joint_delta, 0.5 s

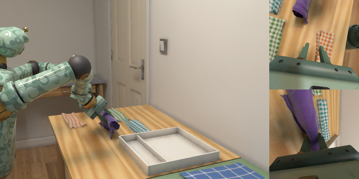R joints 132 5 -124 104 -142 74 2, 611 0 74, 70 1 -72, 72 0 70, 26. L joints 117 62 -101 100 -85 82 -80, 541 244 91, -1 -49 -87, -100 0 1, 35. Torso joints 168. Base. Camera 189 -1307 521, 39 90 -21, 92 -40 -1

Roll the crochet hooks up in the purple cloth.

R482507495459507473474497 B500500500
